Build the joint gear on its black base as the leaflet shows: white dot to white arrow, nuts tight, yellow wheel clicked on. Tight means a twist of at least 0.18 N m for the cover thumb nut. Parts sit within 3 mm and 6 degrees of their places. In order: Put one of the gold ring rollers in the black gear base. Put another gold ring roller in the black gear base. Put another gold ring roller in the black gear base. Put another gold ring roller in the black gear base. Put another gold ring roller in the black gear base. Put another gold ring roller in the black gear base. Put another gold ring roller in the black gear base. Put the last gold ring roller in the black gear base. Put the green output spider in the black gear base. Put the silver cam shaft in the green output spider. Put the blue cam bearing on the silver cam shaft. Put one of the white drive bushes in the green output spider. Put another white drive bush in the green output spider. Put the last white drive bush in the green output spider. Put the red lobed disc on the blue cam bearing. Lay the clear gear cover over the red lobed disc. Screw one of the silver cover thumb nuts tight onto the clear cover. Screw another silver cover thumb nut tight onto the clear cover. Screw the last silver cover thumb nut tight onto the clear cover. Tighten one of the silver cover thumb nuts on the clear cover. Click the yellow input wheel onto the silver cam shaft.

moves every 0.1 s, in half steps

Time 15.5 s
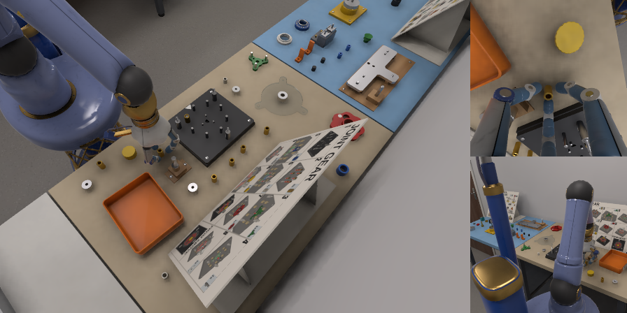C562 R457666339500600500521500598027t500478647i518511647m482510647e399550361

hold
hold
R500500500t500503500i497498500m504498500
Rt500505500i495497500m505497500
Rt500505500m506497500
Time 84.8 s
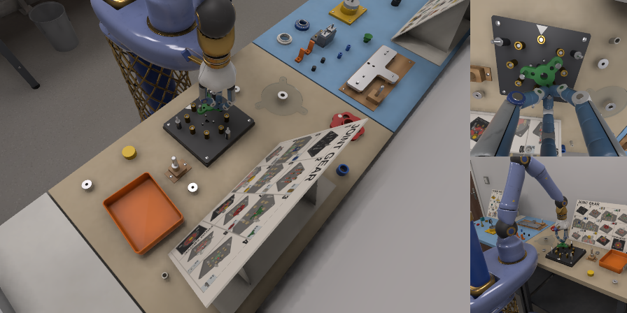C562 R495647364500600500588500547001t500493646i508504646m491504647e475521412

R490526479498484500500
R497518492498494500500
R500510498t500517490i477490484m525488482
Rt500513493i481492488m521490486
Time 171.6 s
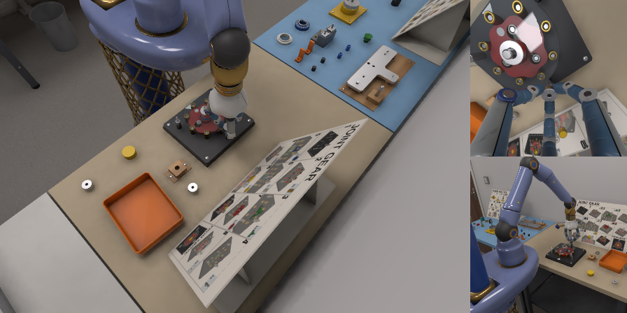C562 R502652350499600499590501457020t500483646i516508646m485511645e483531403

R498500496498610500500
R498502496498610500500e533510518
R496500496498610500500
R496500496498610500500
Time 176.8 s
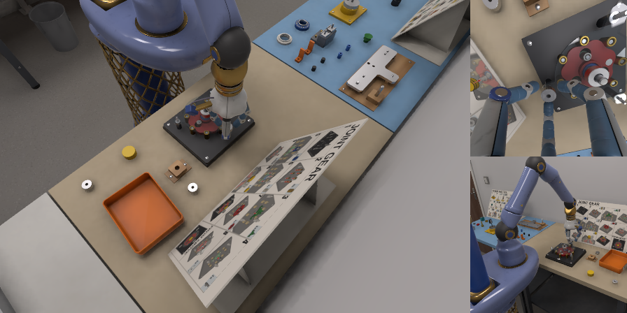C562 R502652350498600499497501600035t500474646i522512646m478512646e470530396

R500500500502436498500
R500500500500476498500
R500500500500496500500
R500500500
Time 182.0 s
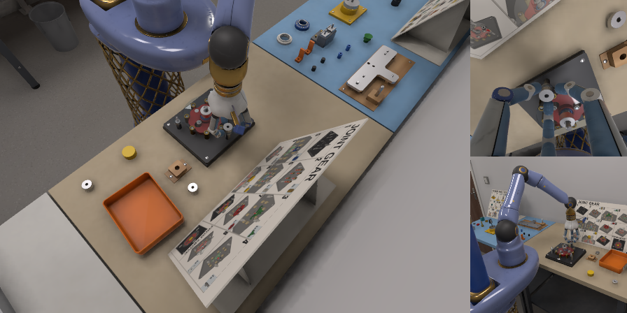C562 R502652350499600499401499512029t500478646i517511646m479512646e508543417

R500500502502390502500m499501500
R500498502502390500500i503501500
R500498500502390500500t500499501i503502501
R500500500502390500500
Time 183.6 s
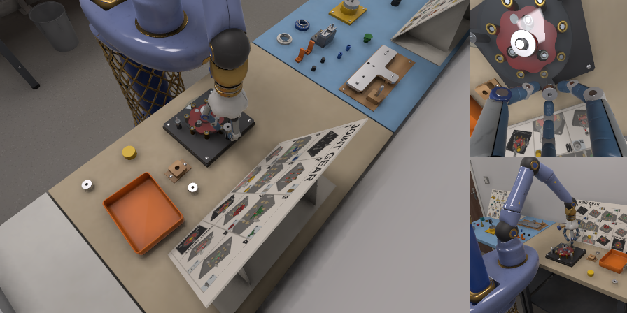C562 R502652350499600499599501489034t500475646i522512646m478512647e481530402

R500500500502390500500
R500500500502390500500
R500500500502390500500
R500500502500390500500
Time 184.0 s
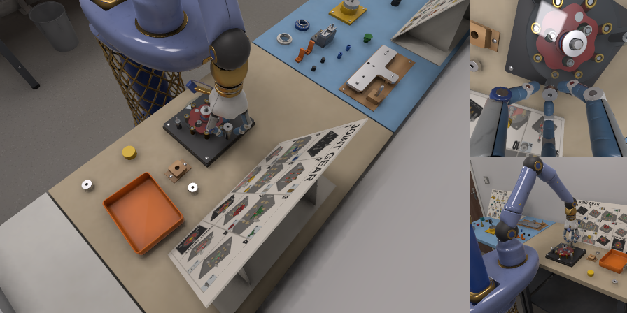C562 R502652350499600500577501564034t500475646i522512646m478512647e475530399

R500500502500390500500
R500498500502392500500
R500498500502392500500e479500487
R500500500502398500500
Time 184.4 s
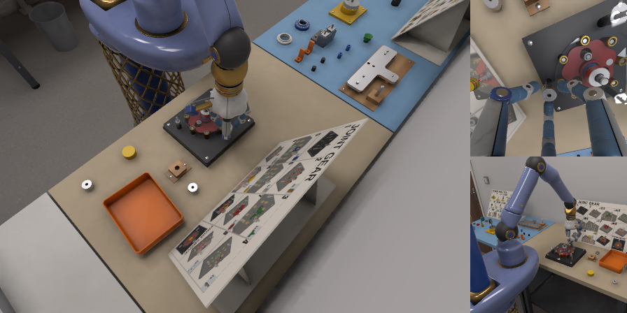C562 R502652350499600499497501600034t500475646i522512646m478512647e470530396

R500500500500434500500
hold
hold
hold
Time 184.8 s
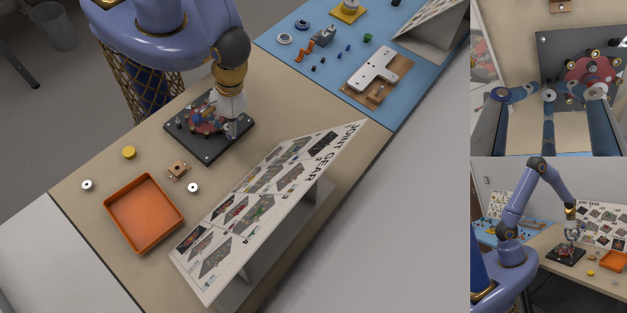C562 R502652350498600499477501597034t500475646i522512646m478512647e469530395

R500500500500504500500t500504500i496498500m504498500
R500500500500506500500
R500500500500506500500t500504500i496498500m504498500
R500500500500508500500t500504500i496498500m504497500
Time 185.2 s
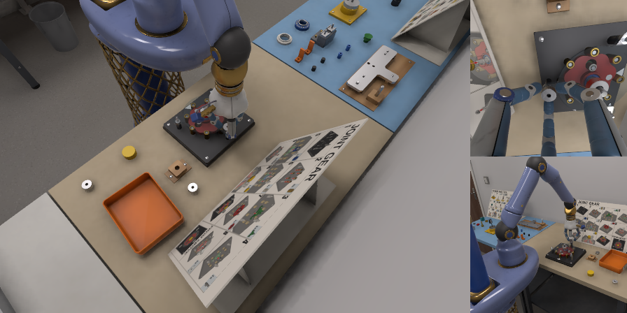C562 R502652350498600499481501598026t500479646i518510646m482511647e469530395

R500502500500512500500t500501500i499500500m501499500
R500502500500522500500t500503499i496497498m505497498
R498500500500556500500t500506497i491495495m510494495
R498500500500590500500t500504498i494497497m507495496
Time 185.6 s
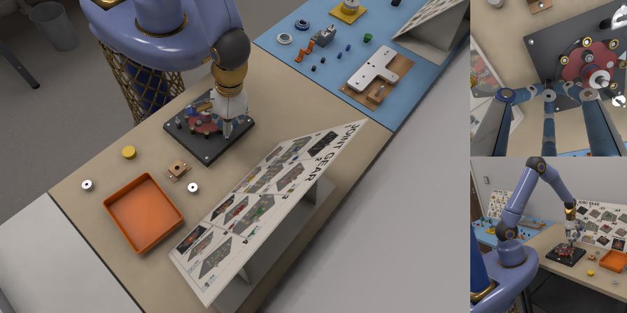C562 R502652350499600499511501599022t500482646i516508646m483511647e470530395

R500500500498606500500t500504498i493498497m508494495
R500498498498608500500t500505497i491497496m510492494
R500498498498608500500t500506497i489496495m511491494
R500498498498608500500t500507497i487496494m512490493
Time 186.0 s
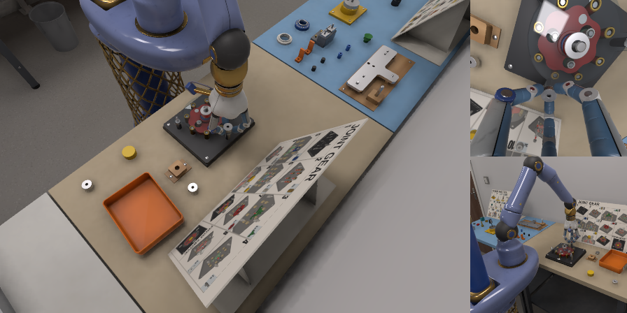C562 R502652350499600499573501569021t500482645i516508646m484511646e475530398

R500498498498608500500t500508497i485495493m514489492e531502518
R498498498498608500500t500509496
R500498498500608500500i484495492
R498498498500608500500
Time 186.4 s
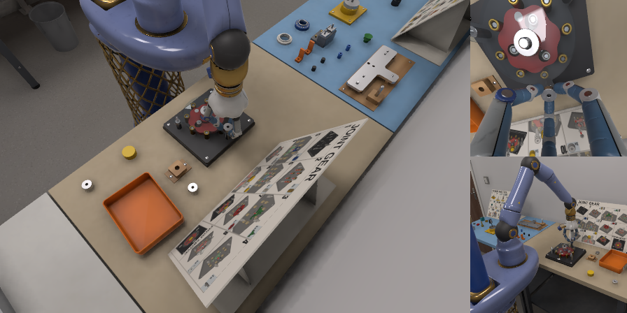C562 R502652350499600500600501496020t500483645i516508646m484510646e481530402

R498498496498608500500
R498498498498608502500
R498498498498610500500
R498498496498610500500e531510520
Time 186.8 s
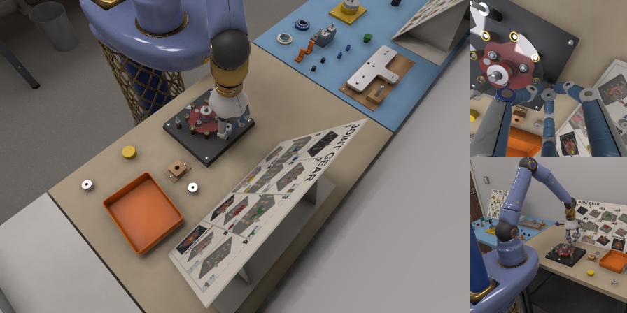C562 R502652350499600499559500419020t500482645i516508645m485510646e486531405

R498498496498608500500
R498498498498608500500m511490493
R496498498498608500500
R498498498498608500500
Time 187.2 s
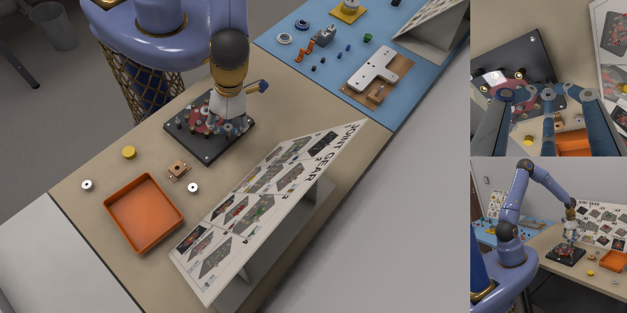C562 R502652350499600499483499401020t500481646i516508645m485509646e493534409

R498498498498608500500
R496498498498608500500e537518519
R498498498498608500500
R498498498498608500500t500512495i487495494
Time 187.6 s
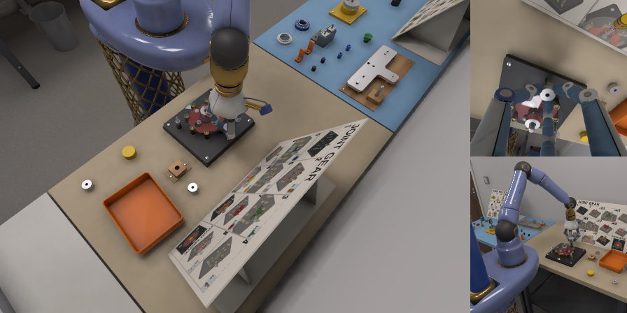C562 R502652350499600499424499435020t500481646i514509645m484508646e500537413

R498498498498608500500
R498498498498608500500
R498498498498608500500
R498498498498608500500i489494494m514493493e537532519
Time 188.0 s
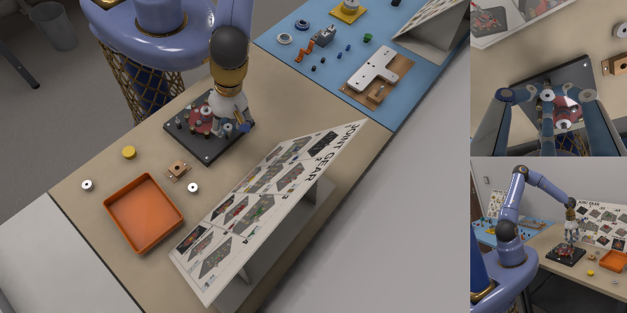C562 R502652350499600499400499510020t500481646i513509645m483508646e507542416

R498498498500608500500
R498498498500602500500
R498498498498566500500i490492494m515492492
hold
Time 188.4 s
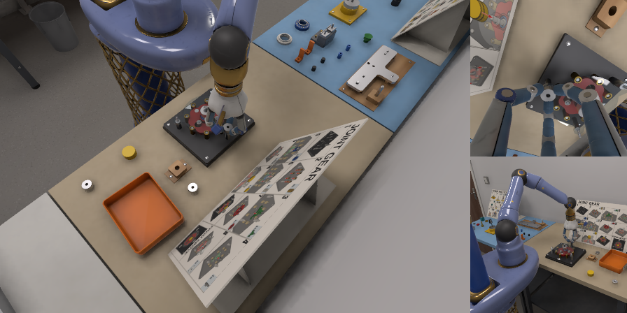C562 R502652350499600499428500569020t500482645i514509645m483510646e513547419

hold
hold
R498498498500500502500t500505498i494496497m508495496
Rt500499500i499500500m501500500
R498500498500496500500i501500500m499500500
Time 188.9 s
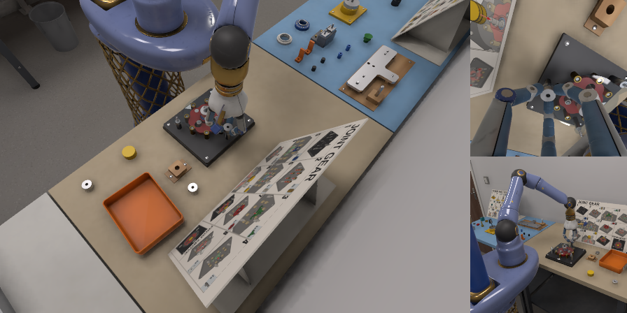C562 R502652350499600499430500571022t500481646i514509646m482510647e513548420

R498500498502482500500t500499500i502501500m499500500
R498500498502446500500t500498500m499500500
R500500500502412500500t500497500i503501500m499501500
R500500502502394500500i503502500m499502499
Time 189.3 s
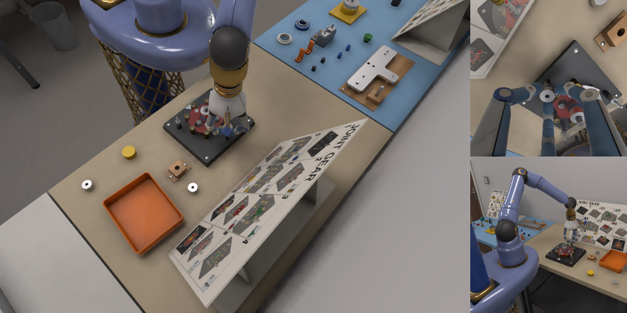C562 R502652350499600499409499542027t500479646i516510646m480511647e510545417

R500500502500390500500e471474486
R500500500500390500500t500498500i503502500
R500498500502390500500i503501500m499501500
R498498500502390500500t500498501i503501501
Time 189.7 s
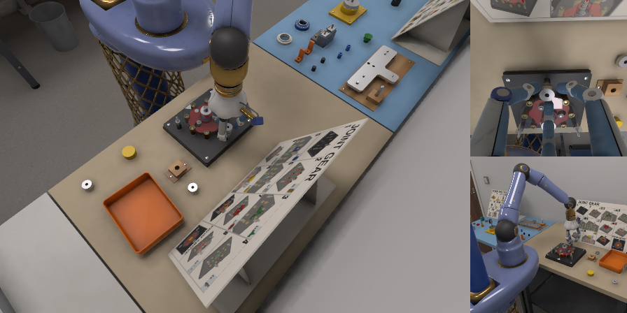C562 R502652350499600499407499462032t500476646i520512646m479513646e503539414

R500500500502390500500
R500500500502390500500
R500498500502390500500
R500498500502390500500
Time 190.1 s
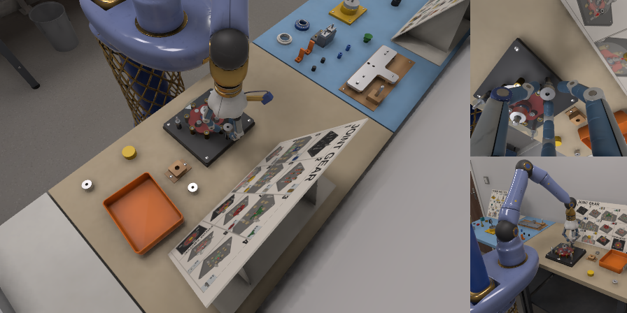C562 R502652350499600499464499407034t500475647i522513647m478513646e495535410

R500500500502392500500e473490486
R500500500502390500500
R500500502502390500500
R500498500502390500500
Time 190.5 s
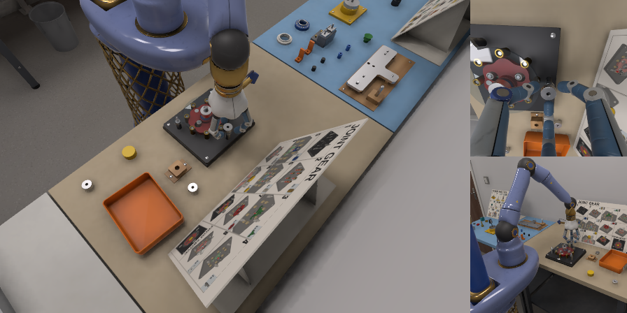C562 R502652350499600499543500410034t500475647i522513647m478513646e489532406

R500500500502392500500
R500500500502390500500
R500498500502390500500
R500498500502390500500
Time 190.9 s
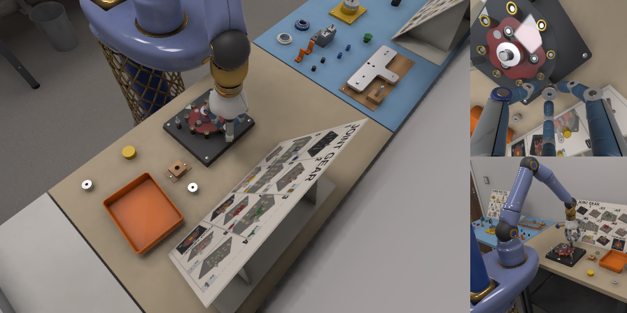C562 R502652350499600500595501469034t500475647i522513647m478513646e483531403

R500500500502392500500e479496487
R500500500502392500500
R500500500502390500500
R500500500502390500500
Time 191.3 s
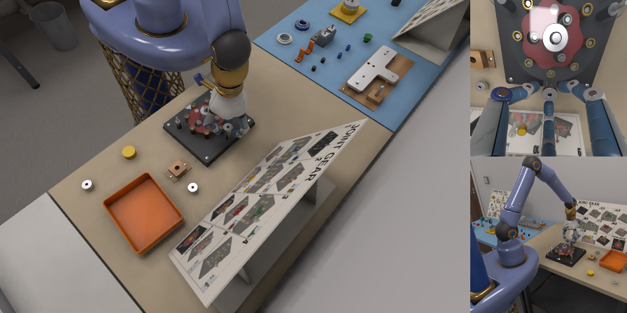C562 R502652350499600500592502538034t500475647i522513647m478513646e478530399

R500500502502390498500
R500498502502390498500
R498498500500392500500
R500500500500390500500
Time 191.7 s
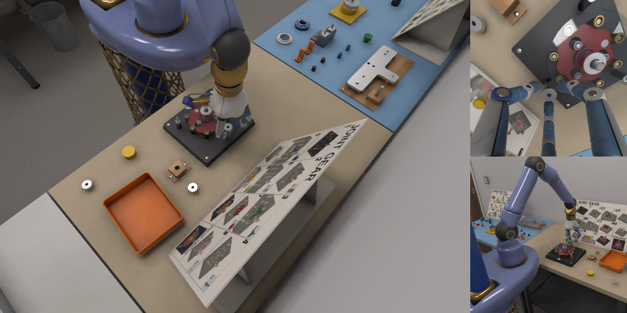C562 R502652350499600499526501596034t500475647i522513647m478513646e471530396

R500500500502398500500e481502489
R500500500502436500500
R500500500500476500500
hold
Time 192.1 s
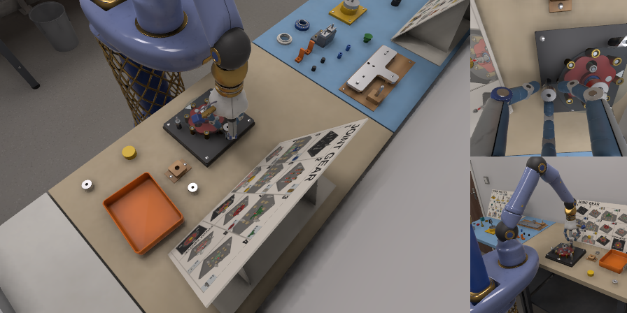C562 R502652350498600499477500597034t500475647i522513647m478513646e469530395

hold
R500500500500504500500t500503500i498498500m502499500
R500500500500508500500t500506500i496497500m504498500
R500500500500508500500
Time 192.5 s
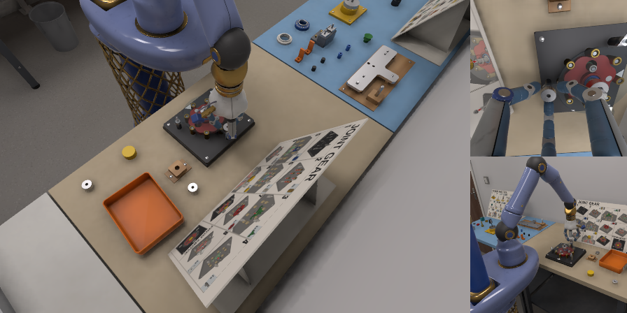C562 R502652350498600499480501598030t500478647i520512647m480512646e469530395

R500500500500508500500t500505500i496498500m504497500
R500500500500512500500i496498500m504497500
R500500500500522500500t500502499i497499499m502498499
R500500500500556500500t500506497i494496496m506496496
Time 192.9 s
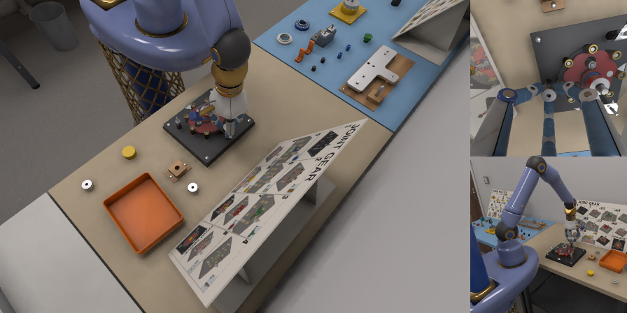C562 R502652350498600499490501599023t500481647i516509647m482511647e470530395

R500500500498588500500t500508496i491495495m509494495
R500500500498604500500t500509496i490495495m511493494
R500498500498608500500t500510496i488494494m512491494
R500498500498610500500t500511495i486493493m513490493
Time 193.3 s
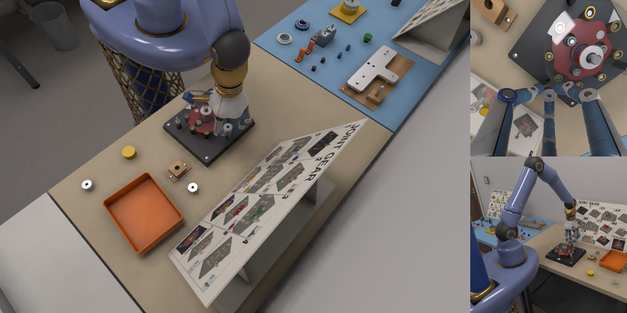C562 R502652350499600499557501582020t500483646i516509646m484511646e474530398

R500498500498608500500t500511494i485492492m514490492
R500498498498608500500m513490492
R500498498500608500500e531502516
R500498498498608500500
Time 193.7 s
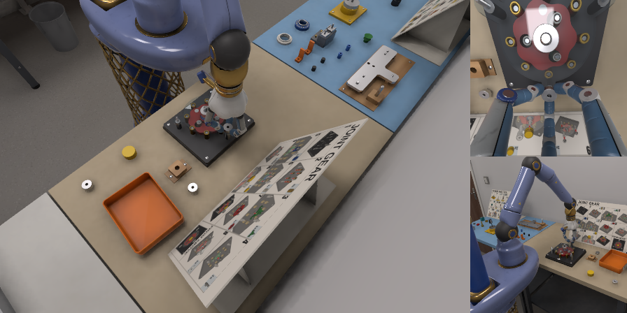C562 R502652350499600499597501526020t500483646i516509646m484511646e480530401

R500498498498608500500
R498498498498610500500
R498498496498608500500
R498498496498608500500
